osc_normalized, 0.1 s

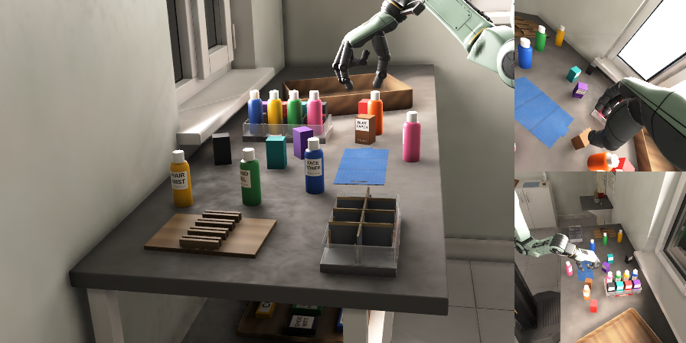R 422 -210 158, 2 1 -100, 100 9 2, 46, tips 19 24 148, 31 89 150, 8 89 150, -13 48 79. Base. Camera 393 1310 482, 18 -92 -34, -98 -17 -6

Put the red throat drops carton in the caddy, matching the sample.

[-0.007, -0.182, -0.001, -0.002, 0.010, -0.097, 0.20, 0.000, 0.000, 0.000, 0.000, 0.000, 0.000, 0.000, 0.000, 0.000, 0.000, 0.000, 0.000, 0.000, 0.000, 0.000]
